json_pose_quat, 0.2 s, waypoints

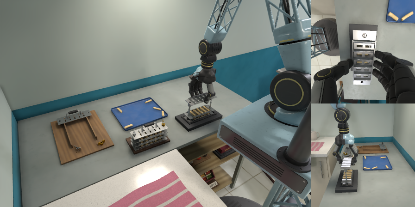R 496 -40 975, 1 0 -100, 99 -11 1, 55, tips 0 -40 176, 30 38 178, 0 39 178, -30 39 178. Base. Camera -162 745 1590, 67 -49 -56, -58 -82 1
{"arm": {"position": [0.496, -0.040, 0.975], "rotation": [0.002, 0.744, 0.668, 0.006], "gripper": 0.055, "thumb": [0.000, -0.040, 0.176], "index": [0.030, 0.038, 0.178], "middle": [0.000, 0.039, 0.178], "ring": [-0.030, 0.039, 0.178]}, "base": [0.000, 0.000, 0.000]}

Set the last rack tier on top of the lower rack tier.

{"arm": {"position": [0.497, -0.040, 0.970], "rotation": [-0.002, 0.741, 0.672, 0.005], "gripper": 0.041, "thumb": [0.000, -0.030, 0.174], "index": [0.030, 0.032, 0.177], "middle": [0.000, 0.033, 0.177], "ring": [-0.030, 0.034, 0.178]}, "base": [0.000, 0.000, 0.001]}
